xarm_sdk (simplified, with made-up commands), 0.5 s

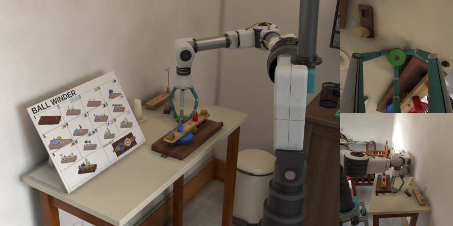R 451 -397 14, 0 0 -100, -93 37 0, 58, tips 0 -35 200, 31 18 200, -30 18 200. Base. Camera 63 1324 869, 23 -88 -43, -97 -25 1
arm.set_servo_cartesian([451.0, -396.8, 13.7, 179.8, -0.2, -111.5])
arm.set_gripper_position(282)
arm.move_thumb(0.0, -35.1, 199.7)
arm.move_index(31.2, 17.8, 199.6)
arm.move_middle(-30.5, 17.6, 199.8)
base.move(0.0, 0.0, 0.0)

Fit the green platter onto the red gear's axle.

arm.set_servo_cartesian([450.7, -397.0, 12.6, 179.9, -0.2, -111.6])
arm.set_gripper_position(185)
arm.move_thumb(0.0, -23.2, 197.0)
arm.move_index(16.7, 9.5, 195.9)
arm.move_middle(-14.7, 8.5, 196.0)
base.move(-0.1, -0.1, 0.0)
